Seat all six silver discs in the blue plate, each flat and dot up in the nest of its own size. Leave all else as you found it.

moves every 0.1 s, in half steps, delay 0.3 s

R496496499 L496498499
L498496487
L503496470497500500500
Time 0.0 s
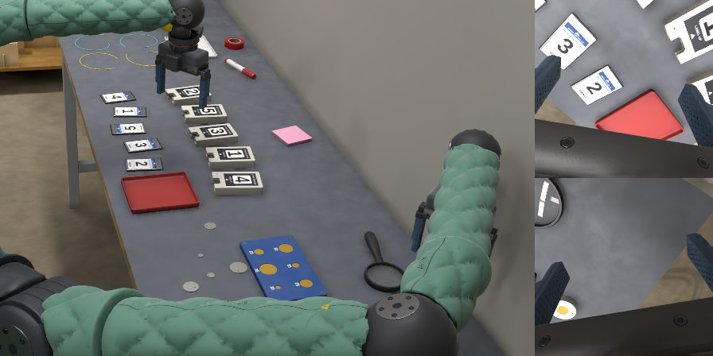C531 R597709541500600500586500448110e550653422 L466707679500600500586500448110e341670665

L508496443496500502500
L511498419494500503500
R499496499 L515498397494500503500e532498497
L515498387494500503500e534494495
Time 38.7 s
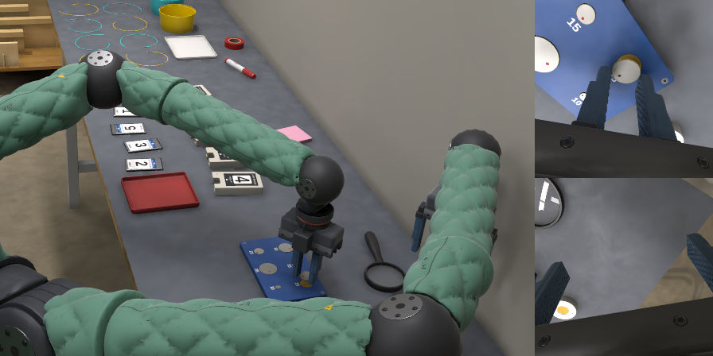C531 R597709541500600500586500448110e550652423 L537737556500600500586500448024e429670621

hold
L499504499
L496512499e510510492
L496510496e510512492
R497496497 L496502496e510510492
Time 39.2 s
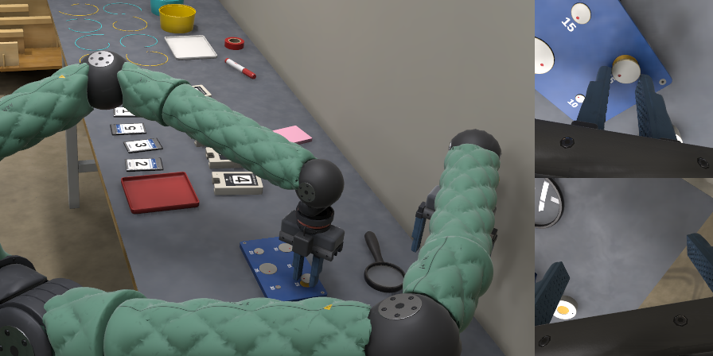C531 R597709541500600500586500448110e550653423 L538738556500600500586500448024e429671621

L496500496
hold
hold
hold
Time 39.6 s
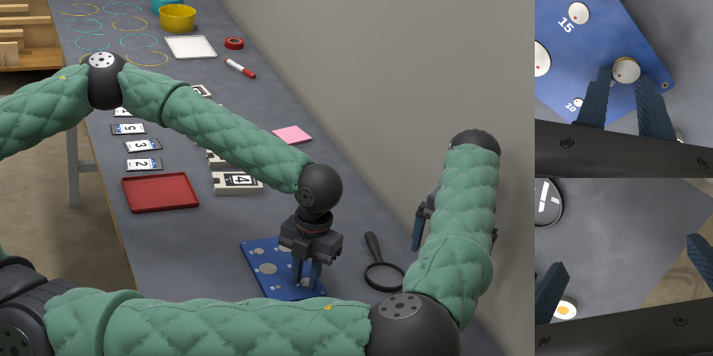C531 R597709541500600500586500448110e550653423 L537740555500600500586500449024e429671621

L497498497500500500509
hold
hold
hold
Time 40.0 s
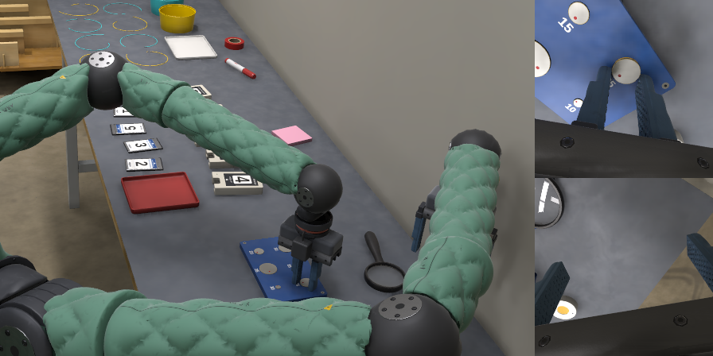C531 R597709541500600500586500448110e550653423 L537740555500600500586500449024e429671621

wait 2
L497482500
L497464500499500499540
L494440500499500499540
L492424500500500500540
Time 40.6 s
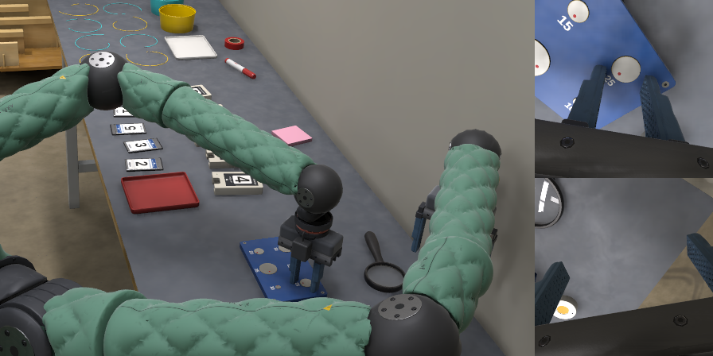C531 R597709541500600500586500448110e550653423 L537739555500600500586500448033e429670621

L486410501500500500540e497464489
L479408500500500500540e491460492
L465410503500500500531e482462502
L452420505e474468511
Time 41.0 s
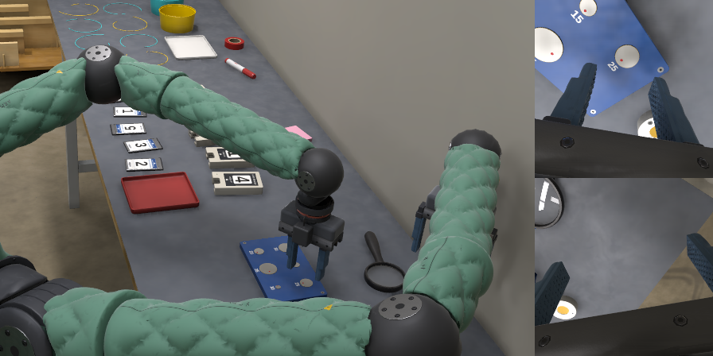C531 R597709541500600500586500448110e550653423 L536726555500600499586499449079e427664621

L441438512
L438460509
L451480507
L466490505
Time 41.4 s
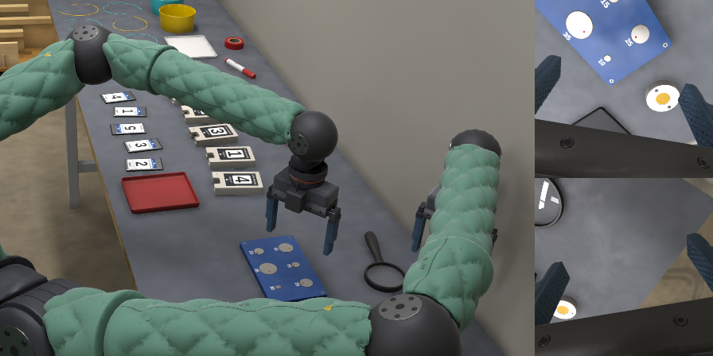C531 R597709541500600500586500448110e550653423 L528710557500600499586499448110e419655624

L484496499
hold
hold
hold
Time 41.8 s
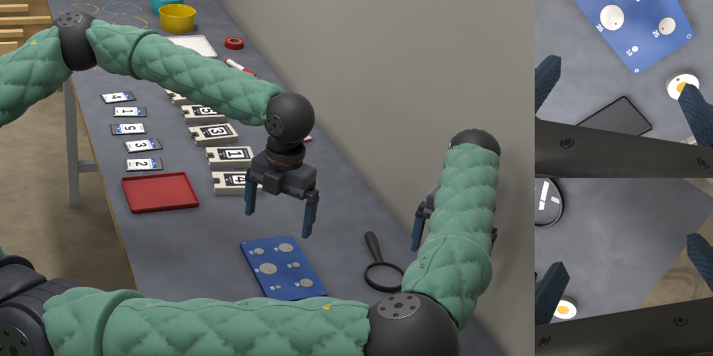C531 R597709541500600500586500448110e550653423 L521707558500600499586499448110e414654628

hold
hold
hold
hold
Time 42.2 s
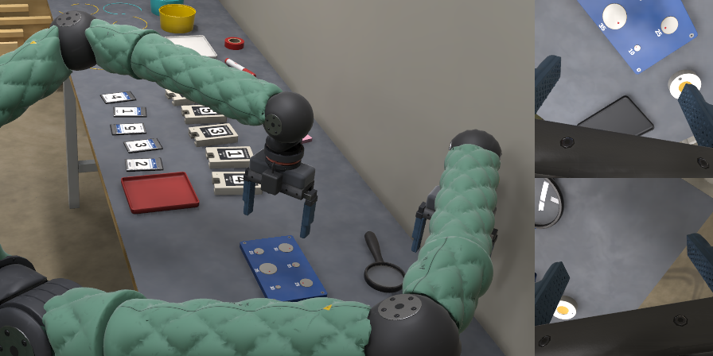C531 R597709541500600500586500448110e550653423 L521707558500600499586499449110e414654628

L496498499
hold
hold
hold
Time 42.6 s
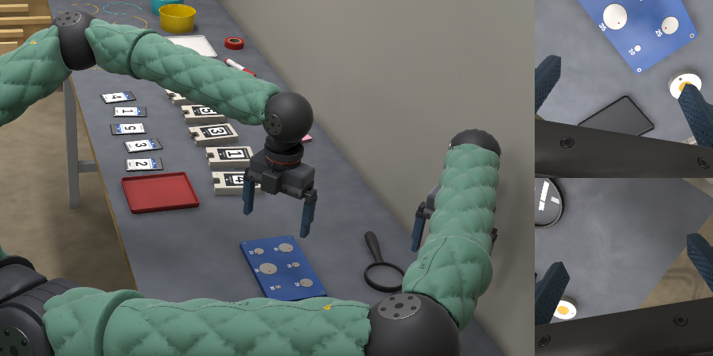C531 R597709541500600500586500448110e550653423 L520707558500600499586499448110e414654628

hold
